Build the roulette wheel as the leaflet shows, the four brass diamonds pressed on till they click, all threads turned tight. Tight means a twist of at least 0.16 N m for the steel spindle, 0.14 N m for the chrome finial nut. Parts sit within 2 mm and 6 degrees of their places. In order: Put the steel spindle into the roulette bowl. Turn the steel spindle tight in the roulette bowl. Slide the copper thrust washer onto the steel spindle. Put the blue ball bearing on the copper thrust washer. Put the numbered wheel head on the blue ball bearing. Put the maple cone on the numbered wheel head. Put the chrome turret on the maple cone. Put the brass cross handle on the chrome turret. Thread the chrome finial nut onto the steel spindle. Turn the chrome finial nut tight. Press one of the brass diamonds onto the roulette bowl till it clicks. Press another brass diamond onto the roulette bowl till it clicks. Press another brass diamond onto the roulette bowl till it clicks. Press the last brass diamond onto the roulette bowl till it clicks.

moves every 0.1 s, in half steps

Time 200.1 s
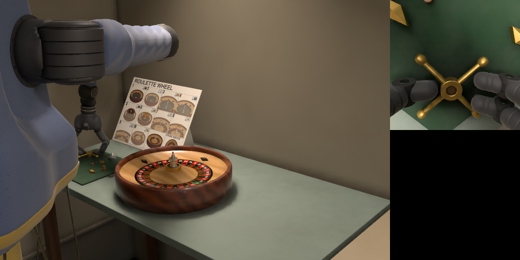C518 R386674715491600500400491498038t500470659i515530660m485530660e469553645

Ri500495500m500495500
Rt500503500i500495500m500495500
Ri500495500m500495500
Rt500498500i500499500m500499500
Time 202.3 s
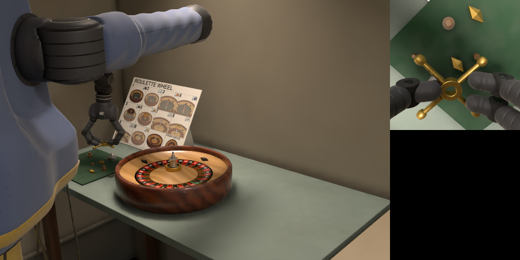C518 R408657695491600501400491498029t500473658i515524661m485524660e498537634

R586456424498502500500
R587462420
R585462420t500509497i500491496m500491496e587476432
R585462420e584472428
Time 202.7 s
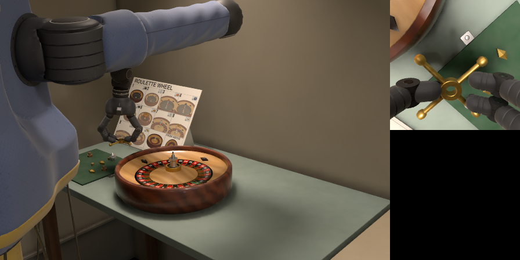C518 R427648678491600501400491499029t500473658i515524661m485524660e520531619

R587464418e585478420
R587466418e581482415
R589470418e582488407
R589472420e579490403
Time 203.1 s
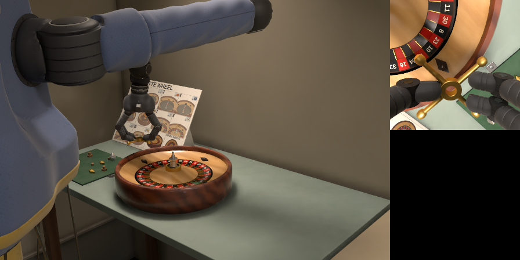C518 R447641660491600501400491499029t500473658i515524661m485524660e539526600

R589478418e573494398
R587480418e570496394
R587482418e562500391
R575486431e546484407
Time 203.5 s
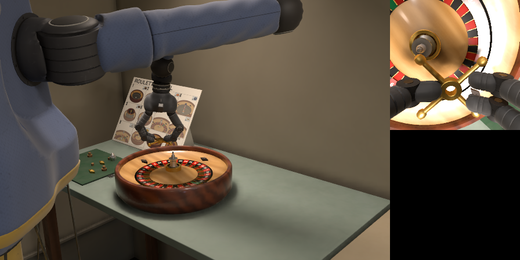C518 R466637643491600501400491499029t500473658i515524661m485524660e555525576

R557494445e529476429
R532494468498502498500e520484454
Re508500483
hold
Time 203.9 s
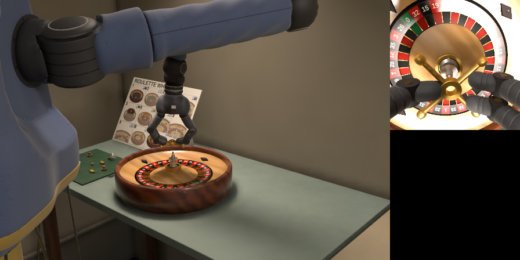C518 R475636635491600501400491500029t500473659i515524661m485524660e559522565

hold
R498514498498500502500
R499530496500500504500
R498532498
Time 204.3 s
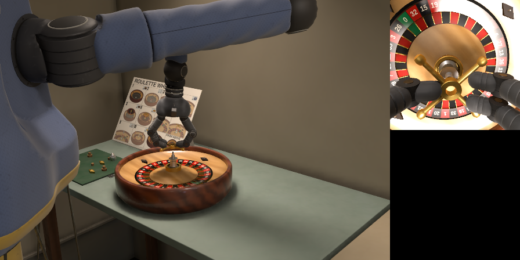C518 R475640635490599500401490500029t500473659i515524661m485524660e559524565

R498526498
R496520500
R496520498e498508504
R498520498
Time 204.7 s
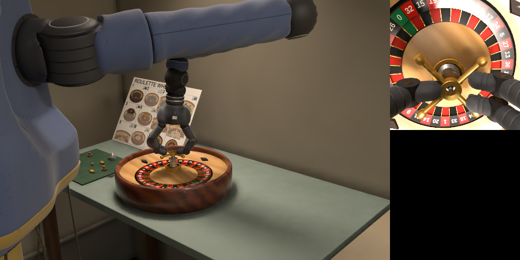C518 R475646635490599500401490500029t500473659i515524661m485524660e559526567

R498516498
R498508498
hold
hold
Rt500504499i500495498m500495498
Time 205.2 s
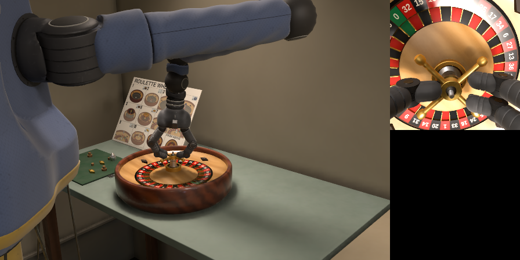C518 R475649635490599500401490500029t500473658i515524660m485524660e559527567

Rt500501500i500499500m500499500
Rt500498500i500502500m500502500
Rt500497500i500503500m500503500
Rt500496500i500504500m500504500
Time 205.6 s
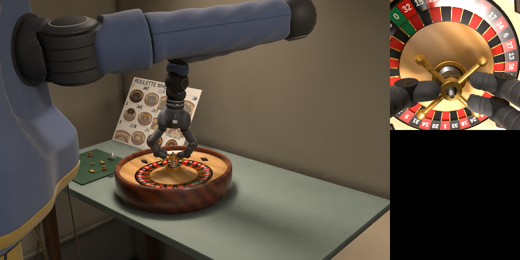C518 R475649635489599500401489500033t500471658i515526661m485526660e559527567

Rt500495500i500506500m500506500
Rt500497500
hold
Ri500501499
Rm500500499
Rm500499500
hold
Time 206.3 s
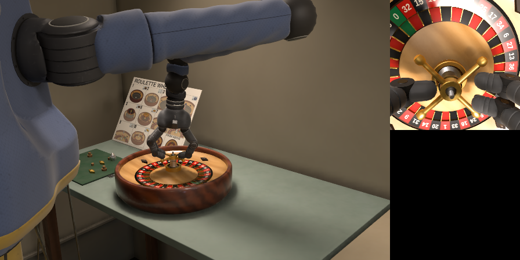C518 R475649635490599500401490500042t500467658i515531660m485531660e559528567

hold
R496466501502496498500t500506500i500495500m500495500
R491438505508488497500m500495500
R473442519532472486500
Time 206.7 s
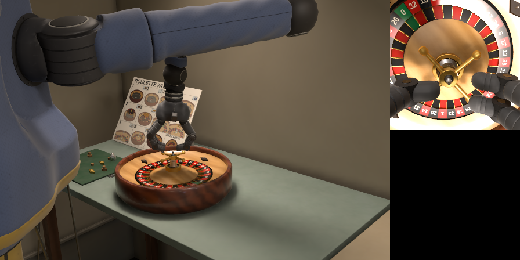C518 R474641636492599506401492492033t500472658i515528660m485527660e559525566

R453464536555458477500t500501499i500499500m500498499e498488502
R437482553564456472500t500498500i500499500m500499500
R430496562564458472500t500501499i500497499m500497499
R423508571556458475500t500507497i500493497m500492497
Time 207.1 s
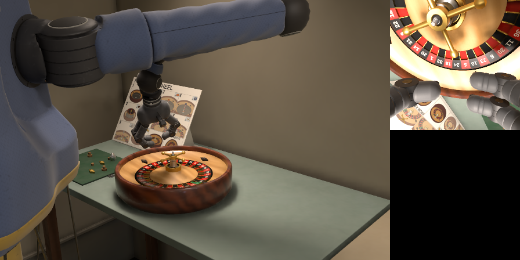C518 R463638648502590544408519466031t500472658i515526659m485525660e556526573

R420514577541456477500t500502500i500499500m500498500e477552552
R417518582525454475500t500499501m500502501e464542564
R417520584511452473500i500503502e456530575
R417524586500450472500t500498501m500503501e443512584
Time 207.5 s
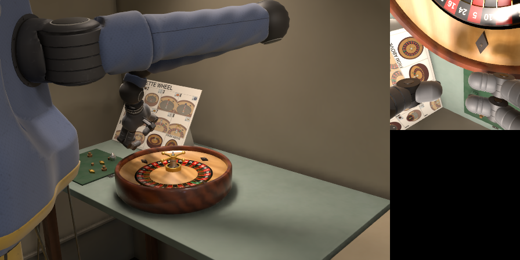C518 R446641666500579561430543443028t500474658i515525659m485524660e546533590

R417526586487450472500e428496594
R423526581473452476500e424500589
R437524571460458481500e419498587
R446522560452464484500e406482587
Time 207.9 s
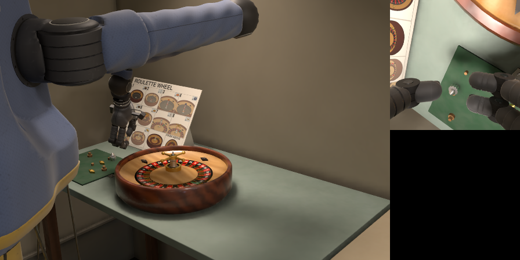C518 R430648684496590543463539416030t500473658i515525660m485525660e528531612

R449520556449468488500
R451522554453472490500
R453522551455474492500
R454524547461474493500
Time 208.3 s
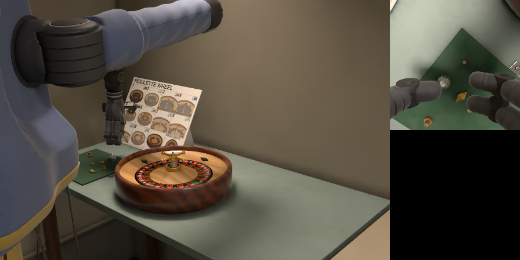C518 R420654695497600506487506401030t500473658i515525660m485525660e503529631

R456526545472476495500
R463524536484482496500
R480510518494492499500
R494500503500498500500
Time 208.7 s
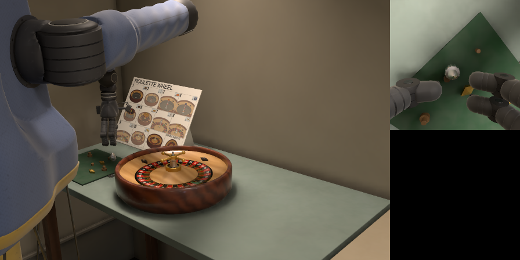C518 R412659703500600491500491400030t500473658i515525660m485525660e485532640

hold
hold
R496522500
R496546501
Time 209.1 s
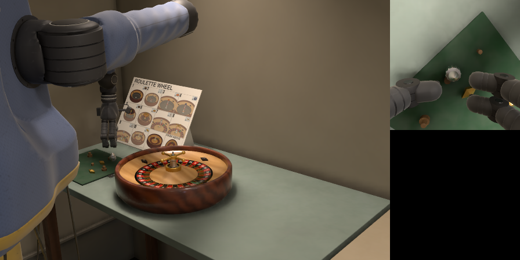C518 R412663703500600491500491400030t500473658i515525660m485525660e485533641

R498556502e481536508
R498554500
R496544498
R499532496
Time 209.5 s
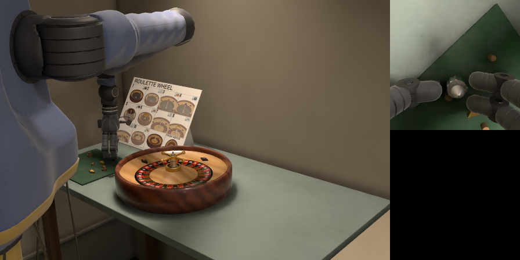C518 R412674703500600491500491400030t500473658i515525660m485525660e482540642

R498510500
hold
hold
R498496498
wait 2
Rt500506500i500495500m500495500
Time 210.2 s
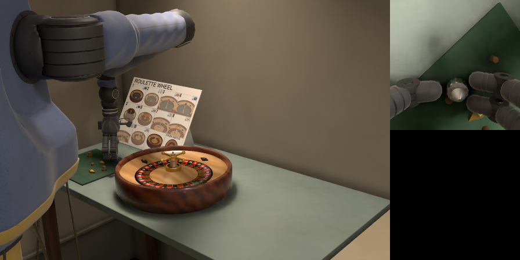C518 R412675703500600492500492400030t500473658i515525660m485525660e482541642

hold
Ri500495500m500495500
Rt500503500i500495500m500495500
Ri500495500m500495500
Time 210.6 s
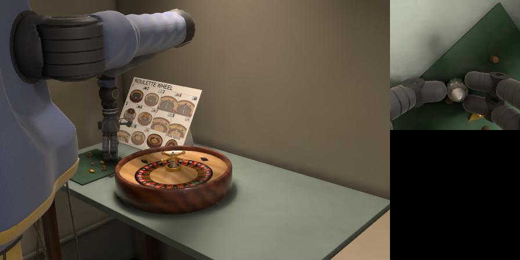C518 R412675703500600492500492400019t500479658i515520660m485520660e482541642

Rt500498500i500499500m500498500
Rt500501499i500499499m500498499
Rt500505497i500497498m500496498
Rt500508496i500494497m500494497
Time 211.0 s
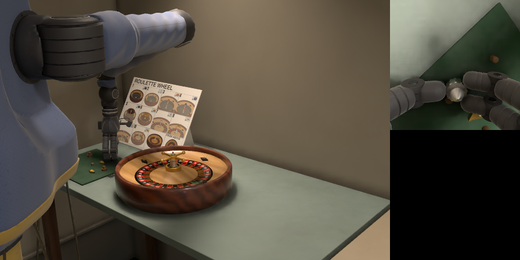C518 R412675703500600492500492400018t500478658i515518660m485518660e482541642

Rt500505498i500497499m500497498
Rt500505498i500495499m500495498
hold
Rt500506498i500495498
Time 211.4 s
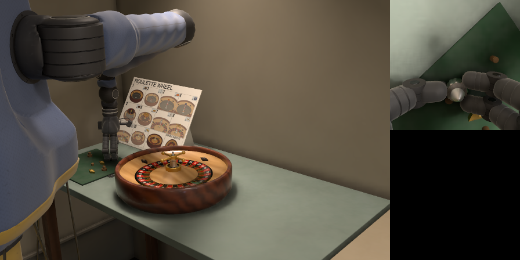C518 R412675703500600492500492400015t500480658i515517660m485517660e482541642

Ri500495498m500494498
hold
R500486498500496498500t500507497i500494497
R503464494500490498500
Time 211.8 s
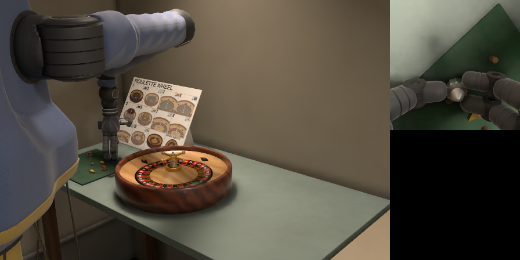C518 R412675703500600492500492400015t500480658i515517660m485517660e482541642

R515442478500476500500m500493497
R536430452500460500500
R557428431498450500500t500508496i500493497m500492496
R569436418498450500500
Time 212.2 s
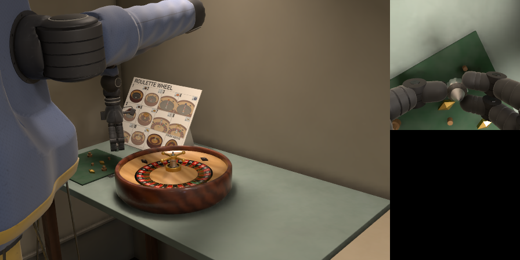C518 R418662696502600493523492403014t500480658i515517660m485517660e493528637

R573446412498452500500e579442451
R576454411498452500500e579446445
R576456409498450500500e580450439
R576458409496446500500e576454437
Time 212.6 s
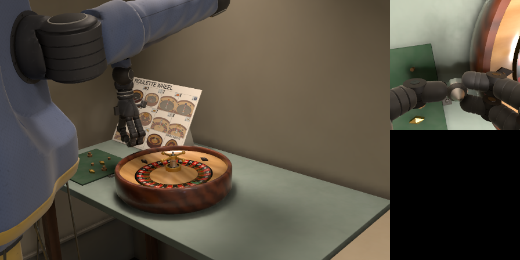C518 R437650675505600495561493421014t500480658i515517660m485517660e511515624

R576458409496444500500e573456433
R576460409498444500500e574458425
R576462407498442500500
R576464405498442498500
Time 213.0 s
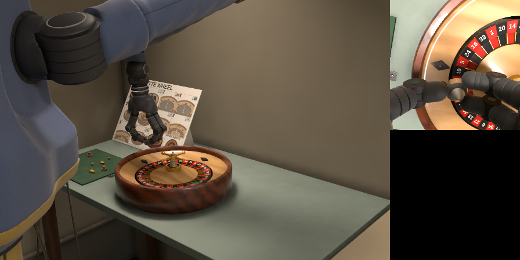C518 R454642655507600497589492455014t500480658i515517660m485517660e529505607

R578466407498446498500
R578470409496448500500
R569476416496456500500e567490402
R555480432498468498500e551490418
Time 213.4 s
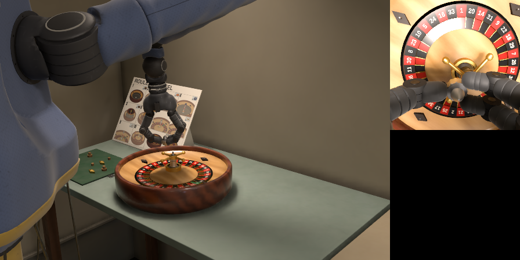C518 R471636635508600500599492492014t500480658i515517660m485517660e545501584

R533486458498482498500
R512494481
hold
hold
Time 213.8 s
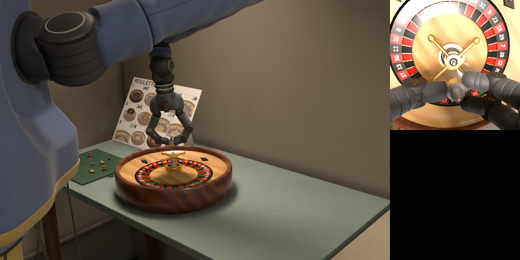C518 R476634630509600500600491500014t500480658i515517660m485517660e549500578

hold
R496514514500500498500
R495532528
R495532526
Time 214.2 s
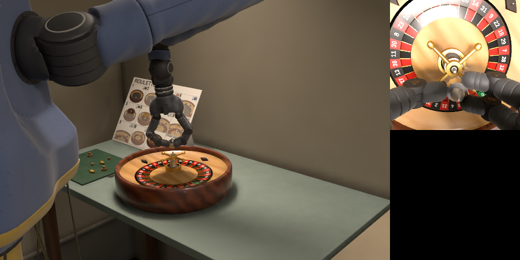C518 R476638633509600500600491500014t500480658i515517660m485517660e547502582

R498522514500500498500
R498512504
R496510500
hold
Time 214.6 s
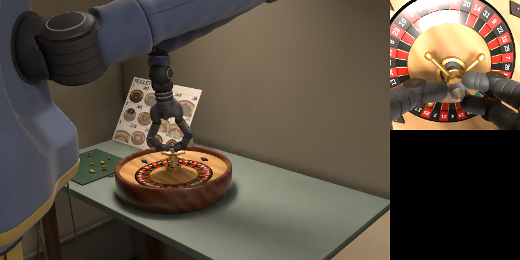C518 R476642635510599500599490500014t500480658i515517660m485517660e546505585

hold
hold
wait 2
R498500500t500510496i500491496m500490495
R498502500500506500500t500511495i500491495
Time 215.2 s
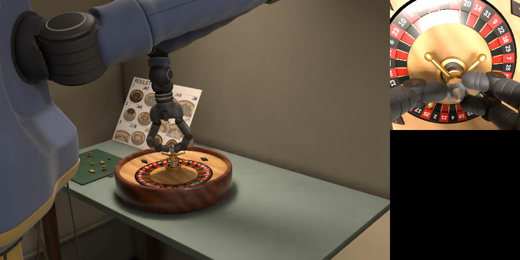C518 R476643635510599500599490500014t500480658i515517660m485517660e546505585

R498502500500540500500
R496498501500578500500m500489494e502512502
R498498502500594500500
R498498502500598498500e506518499
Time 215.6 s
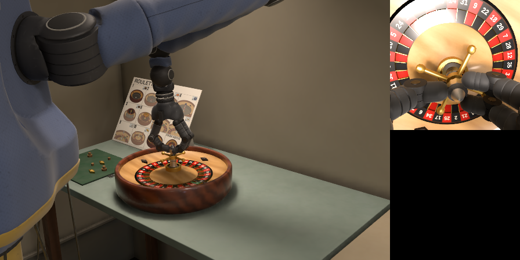C518 R476644635509600495588490454014t500481658i515517660m485517660e546507585

R498498500500600498500
R498498500500602500500e514518484
R498498500502604500500
R498498498502604500500e519524474
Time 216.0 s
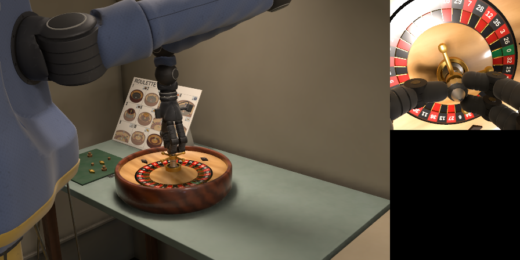C518 R476644635503600491531490405014t500481658i515517660m485517660e549511583

R498498498500602500500
R496498498500602500500
R496498498500602500500e525524463
R496498498500600500500
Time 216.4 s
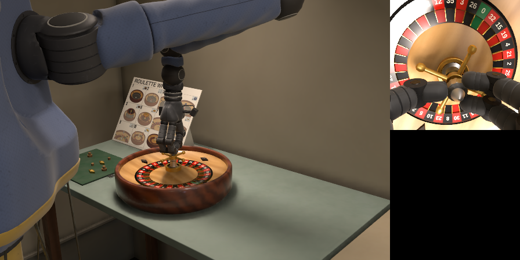C518 R476644635495599491455490411014t500481658i515517660m485517660e553515576

R496498498500598500500e518522468
R494498497500598498500
R494498497502596498500
R494498497502594500500e519520464
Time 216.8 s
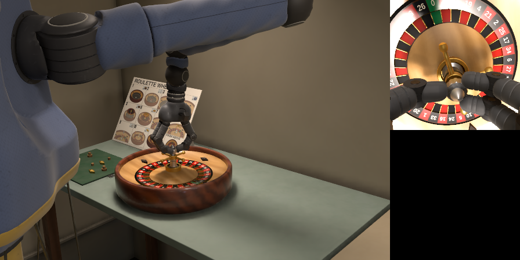C518 R476644635491600497407490465014t500480658i515516659m485517660e557520569

R494498497500594500500
R494498499500592500500e511514479
R494496499500590500500
R494498499500590500500
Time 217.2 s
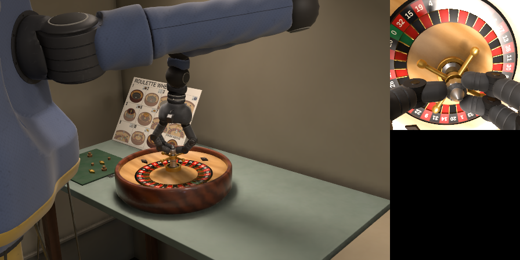C518 R476644635490599503404490526014t500480658i515516659m485517660e560522564

R494498499500590500500e503510492
R494496499500590498500
R494496499500588498500
R494496499502586500500e498504504
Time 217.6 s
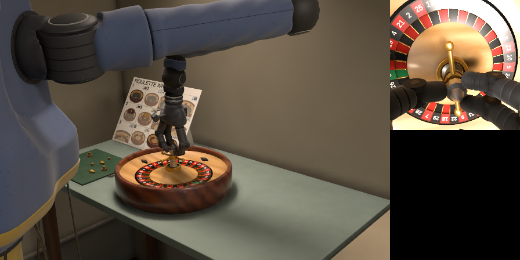C518 R476644635495600508450490586014t500480658i515516659m485517660e560524564

R494496499502584500500
R494496501500584498500
R494496501498584498500e491498525
R494496501500558500500
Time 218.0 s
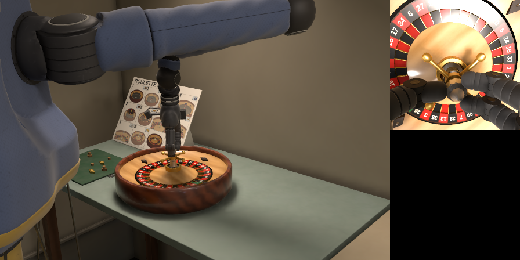C518 R476644635501599510504490599014t500480658i515516659m485517660e558524569

hold
hold
Rt500509496i500493497m500491495
Rt500504498i500497498m500496498
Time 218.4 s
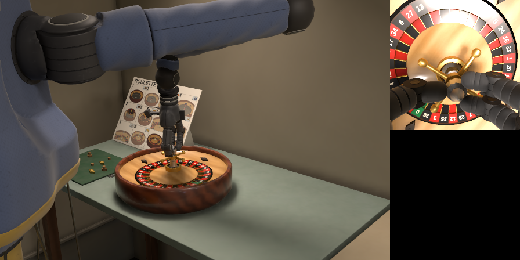C518 R476644635502599510521490597015t500480658i515516660m485517660e558524569

Rt500499500i500501500m500501500
Rt500498500i500502500m500502500
Rt500497500i500503500m500503500
R496498500t500497500i500504500m500504500
hold
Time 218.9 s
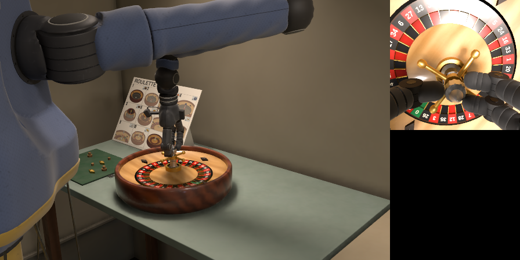C518 R476644635502599510521490597022t500476658i515520660m485521660e558524569

Rt500498500
Rt500499500i500502500m500502500
Rt500501500
R498498498500498500500t500501500
R498498498500470500500i500501500
R498496498498436500500e508500481
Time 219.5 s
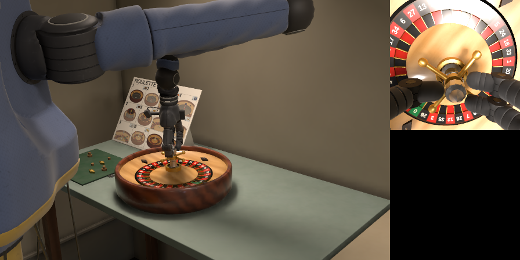C518 R476644635501599510511490599024t500476658i515522660m485523660e558524568

R498496498498418500500
R498496498500414500500
R498498498500414500500e506500483
R500496500498412500500
